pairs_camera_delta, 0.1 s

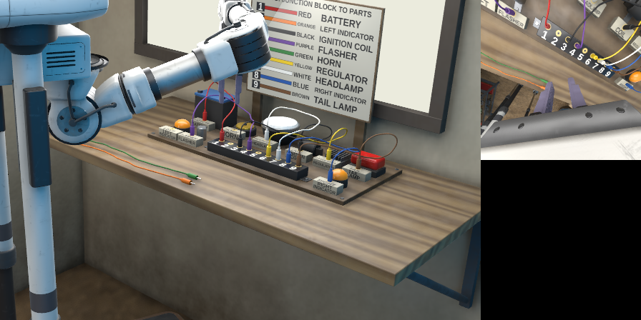R -28 -156 1907, -5 96 27, 100 3 8, 28. Base. Camera 727, 5 -93 -36

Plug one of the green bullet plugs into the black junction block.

position x=-20 y=+6 z=-22 rotation rx=-6.7 ry=-6.6 rz=-3.3 | base forward=+0 left=+0 turn_left=+0.0
